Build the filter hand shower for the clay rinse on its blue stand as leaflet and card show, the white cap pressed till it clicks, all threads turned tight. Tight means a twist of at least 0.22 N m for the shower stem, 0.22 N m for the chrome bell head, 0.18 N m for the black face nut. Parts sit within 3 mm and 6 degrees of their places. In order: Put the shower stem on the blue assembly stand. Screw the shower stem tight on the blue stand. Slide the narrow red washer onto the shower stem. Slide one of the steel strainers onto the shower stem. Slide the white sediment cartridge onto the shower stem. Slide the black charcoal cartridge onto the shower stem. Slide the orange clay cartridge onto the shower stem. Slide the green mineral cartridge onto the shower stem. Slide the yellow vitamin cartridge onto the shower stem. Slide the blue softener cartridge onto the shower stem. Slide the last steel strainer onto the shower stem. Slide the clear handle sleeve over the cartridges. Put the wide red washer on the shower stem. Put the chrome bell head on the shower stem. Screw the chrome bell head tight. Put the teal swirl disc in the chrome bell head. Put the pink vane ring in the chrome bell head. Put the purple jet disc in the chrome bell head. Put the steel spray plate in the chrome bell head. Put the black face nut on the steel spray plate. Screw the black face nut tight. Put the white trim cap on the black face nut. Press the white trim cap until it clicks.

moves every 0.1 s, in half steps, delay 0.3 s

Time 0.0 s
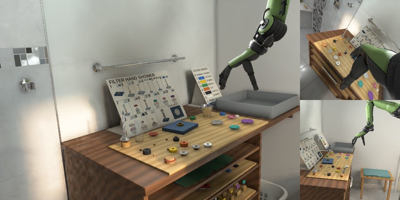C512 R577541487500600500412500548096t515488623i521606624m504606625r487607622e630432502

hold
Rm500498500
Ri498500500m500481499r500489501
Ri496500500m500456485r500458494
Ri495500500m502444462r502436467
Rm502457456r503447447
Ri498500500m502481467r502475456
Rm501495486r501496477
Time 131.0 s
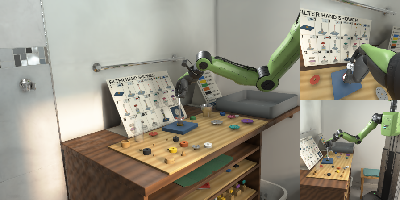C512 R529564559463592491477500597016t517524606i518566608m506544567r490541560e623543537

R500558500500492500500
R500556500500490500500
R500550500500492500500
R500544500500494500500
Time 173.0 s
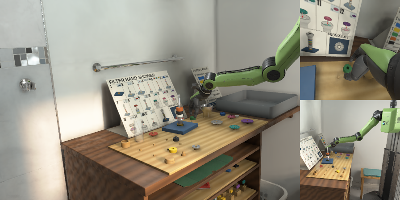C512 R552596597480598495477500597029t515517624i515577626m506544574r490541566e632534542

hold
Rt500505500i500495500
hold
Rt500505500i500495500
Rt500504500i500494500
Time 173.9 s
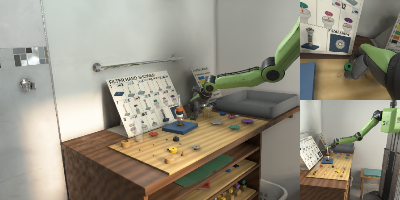C512 R552598597480598495476500597021t515521624i515572626m506544574r490541566e632534541

Rt501508498i501491497m500500498r500500498
Rt501514497i502487496m500500497r500500497
R499492497t501515496i502487496
R497474492500502500500t501515496i502486496m500500497r500500497
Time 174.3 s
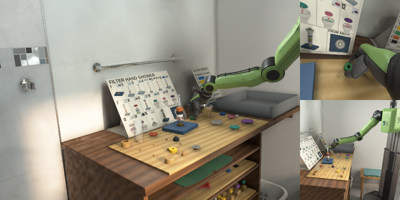C512 R552598597480598495476500597017t515523625i515567626m507544574r490541566e632534541

R490448480m500500497r500500497
R482424460500500500500m500500497
R474406440500496500500m500500497r500500497
R468400429500490500500
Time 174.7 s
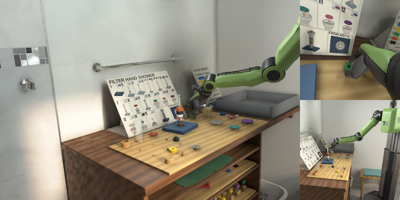C512 R551595596480598495476500597015t515525624i515566625m507544570r490541562e632534541

R465402422500486500500t501514497m500500497r500501497
R462404419500482500500
R461408421498480499500m500500497r500501498
R464416424498480499500
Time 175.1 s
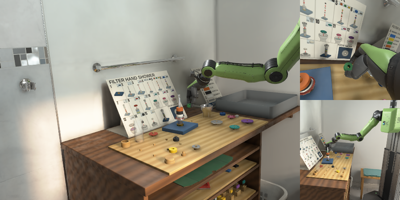C512 R546576584480598495472499596015t515525624i515566625m507544567r490541559e634536540

R469434436498480499500
R475456450500484500500m500501498r500501499
R485478471500490500500
R494492486
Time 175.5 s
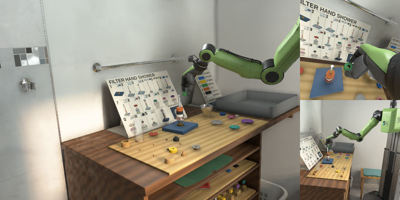C512 R539557568481598492460500591015t515525624i515566625m507544564r490542557e629536536

hold
hold
hold
R498500499500500500500
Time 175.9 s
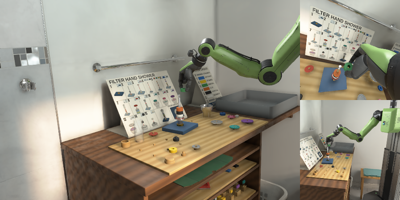C512 R537553563481598491454500589016t515525624i515566625m507545562r490543556e625536534

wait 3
R490502493500496500500
R481502489500492500500
R474504485500490500500
R473504487500490500500
R480506490500492500500
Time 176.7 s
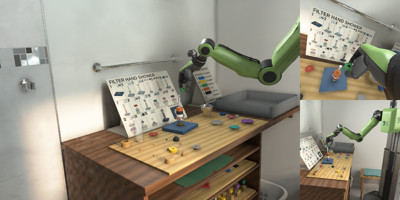C512 R536553562481598490453500588016t515525624i515566625m507545562r490543556e624536533

R489506495
R496508498500498500500
R498512499
R501522498500498500500
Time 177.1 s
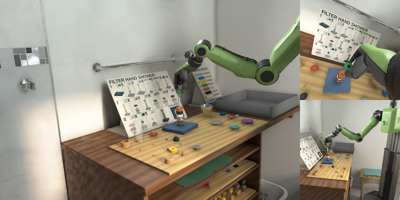C512 R531554560482598489448500585016t515525624i515566625m507545562r490543556e621535531

R501532498
R500544500500496500500
R500550500
R500548500500496500500
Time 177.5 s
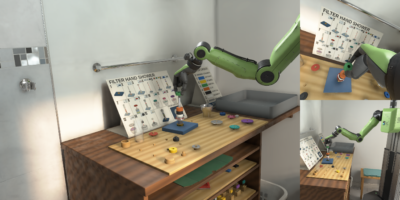C512 R530557560483598489446500584016t515525624i515566625m507545562r490543556e621536530

R500540500
R500530500
R501520498500498500500
R501510498
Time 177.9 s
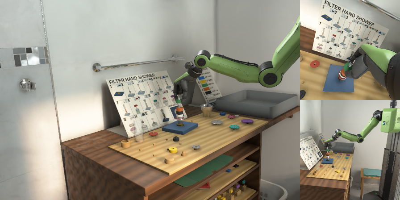C512 R530566560483598488444500583016t515525624i515566625m507545562r490543556e623537529

hold
R500500500
hold
Rt501511498i501490498
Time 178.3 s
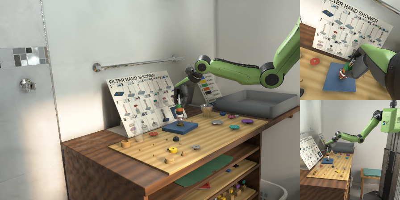C512 R530571560483598488443500582016t515525624i515566625m507545562r490543556e624538528

Rt500504499i500497499
Rt500499500i500501500
Rt500498500i500502500
Rt500497500i500503500
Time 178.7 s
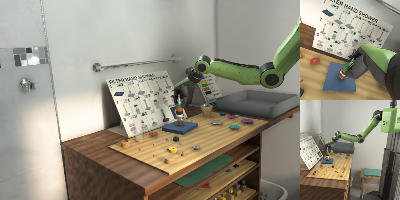C512 R530572560483598488443500582016t515525624i515567625m507545562r490543556e624538528

Rt500496500i500504500
Rt500495500i500505500m500499505r500498504
Rt500497500m500499506r500497506
Rm500500506r500498508
Rt501500500m499500506
